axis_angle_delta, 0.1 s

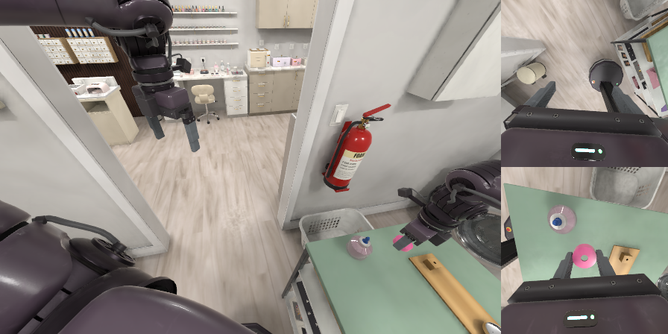R 562 -275 1010, 0 0 -100, 79 -61 0, 43. L 357 367 1312, 0 0 -100, 0 -100 0, 110. Base. Camera 130 39 1533, 66 35 -66, 47 -88 0

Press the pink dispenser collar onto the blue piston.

right position: -0.3 4.8 1.0; rotation: 0.88 0.48 -0.07 0.4; gripper: 3.3
left position: 0.0 0.0 0.0; rotation: -0.49 -0.87 -0.03 0.1
base: 0.0 0.0 0.0
